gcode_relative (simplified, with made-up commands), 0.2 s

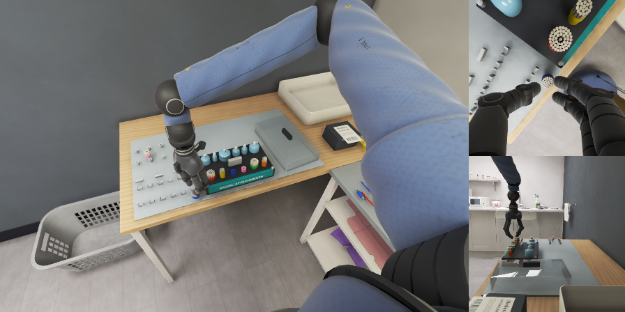R 633 -79 91, 0 -1 -100, -87 -49 1, 20, tips 0 -22 176, 15 21 178, -15 21 178. Camera 132 -34 756, 63 -26 -73, -38 -93 0

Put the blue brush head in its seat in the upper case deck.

G91 G1 X-0.6 Y1.4 Z-6.5 A0.1 B-0.1 C0.2 S19.9
